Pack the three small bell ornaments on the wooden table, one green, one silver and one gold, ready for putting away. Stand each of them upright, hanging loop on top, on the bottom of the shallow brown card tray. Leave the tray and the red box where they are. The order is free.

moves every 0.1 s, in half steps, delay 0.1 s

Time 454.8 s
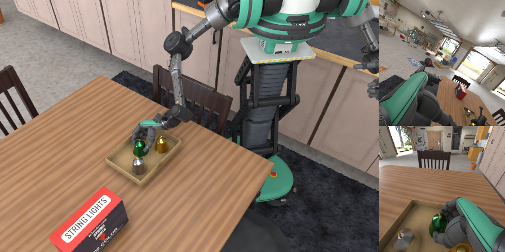C547 R456720434462582457425500566043t515518624i521575625m504576625r488569622l472572609e491666520 L630628422406533504509513599096t515512623i521394624m504394625r487393622l472396602e697671508

R500444500t500498500i500502500m500502500r500503500l500503500
R499422499t500498500i500502500m500503500r500503500l500503500e480474508
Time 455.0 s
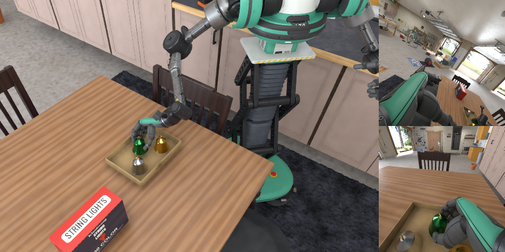C547 R456715434462582457425500566044t515517624i521576625m504577625r488571622l472573609e490665521 L630628422406533504509513599096t515512623i521394624m504394625r487393622l472396602e697671508

R499406499t500493500i500506500m500507500r500510500l500511500e477470505
R500404497t500489500i500511500m500511500r500516500l501514500e480472503
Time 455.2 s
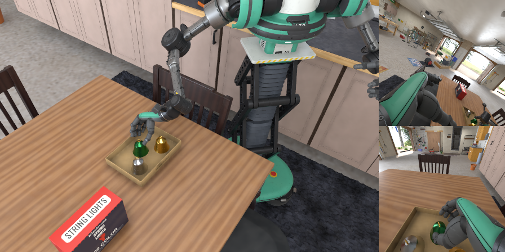C547 R456706434462582457425500566050t515515624i521579625m504580625r488575622l472577609e488662522 L630628422406533504509513599096t515512623i521394624m504394625r487393622l472396602e697671508

R501418499r500513500e484478501
R499438499r500508499l501504500
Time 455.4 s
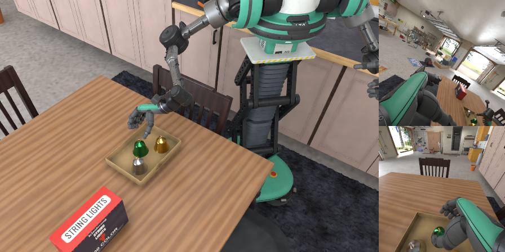C547 R456696434462582457425500566064t515507624i521586625m504587625r488586622l473588609e486659522 L630628422406533504509513599096t515512623i521394624m504394625r487393622l472396602e697671508

R500468500500500500500
R499488499
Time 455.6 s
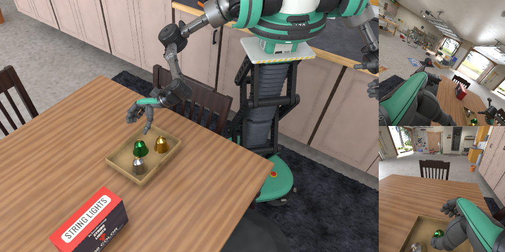C547 R456692434462582457425500566067t515506624i521588625m504589625r488588621l473588609e486659522 L630628422406533504509513599096t515512623i521394624m504394625r487393622l472396602e697671508

Rl500501500
hold
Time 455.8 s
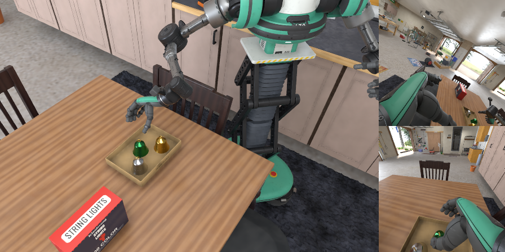C547 R456692434462582457425500566068t515506624i521588625m504589625r488589621l473589609e486659522 L630628422406533504509513599096t515512623i521394624m504394625r487393622l472396602e697671508

R500502500l500502499
hold
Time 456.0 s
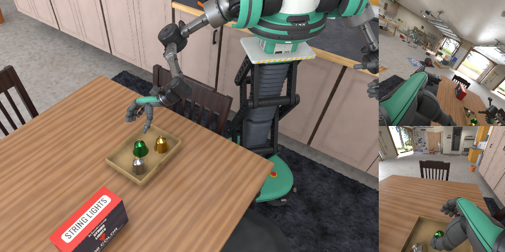C547 R456692434462582457425500566068t515505624i521588625m504589625r488589621l473589609e486659522 L630628422406533504509513599096t515512623i521394624m504394625r487393622l472396602e697671508

hold
Rl499503499
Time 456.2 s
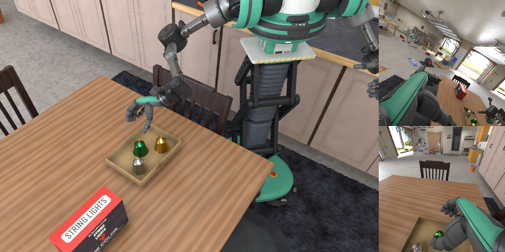C547 R456692434462582457425500566068t515505624i521588625m504589625r488589621l474587610e486659522 L630628422406533504509513599096t515512623i521394624m504394625r487393622l472396602e697671508

hold
hold
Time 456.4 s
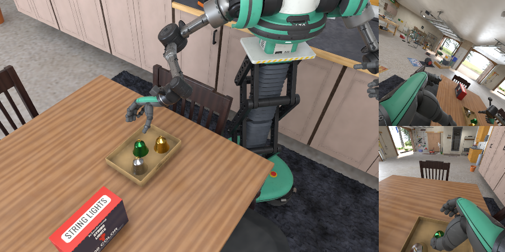C547 R456692434462582457425500566068t515505624i521588625m504589625r488589621l473588610e486659522 L630628422406533504509513599096t515512623i521394624m504394625r487393622l472396602e697671508

hold
hold
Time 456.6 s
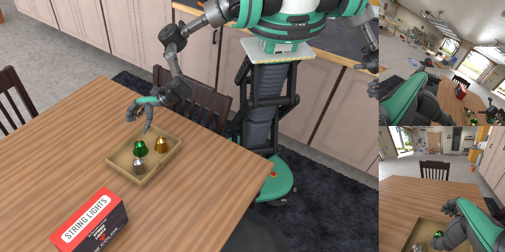C547 R456692434462582457425500566068t515505624i521588625m504589625r488589621l473588609e486659522 L630628422406533504509513599096t515512623i521394624m504394625r487393622l472396602e697671508

hold
hold
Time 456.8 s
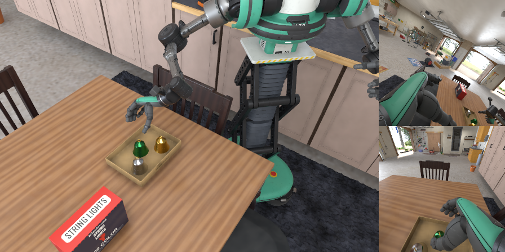C547 R456692434462582457425500566068t515505624i521588625m504589625r488589621l473588609e486659522 L630628422406533504509513599096t515512623i521394624m504394625r487393622l472396602e697671508

done
